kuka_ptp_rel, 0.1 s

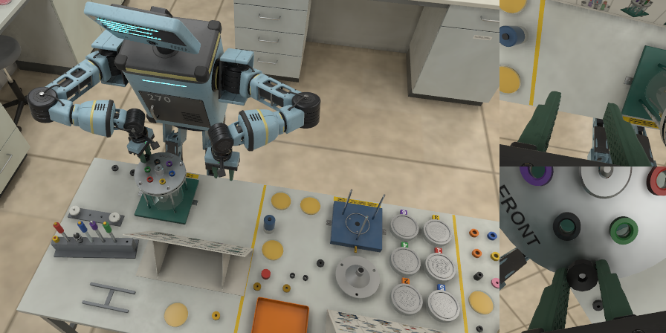R joints 113 24 -103 129 90 -78 26, 297 -65 213, 0 -1 -100, 98 -20 0, 28. L joints 127 62 -102 121 -78 91 -121, 389 283 314, 0 0 -100, 0 -100 0, 45. Torso joints 486. Base. Camera 1203 547 1539, -58 -12 -81, -21 98 0

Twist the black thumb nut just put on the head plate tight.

R: PTP_REL {A1 -0.30, A2 0.21, A3 0.27, A4 0.20, A5 -0.33, A6 -0.15, A7 11.87}
R: GRIP(19.2)
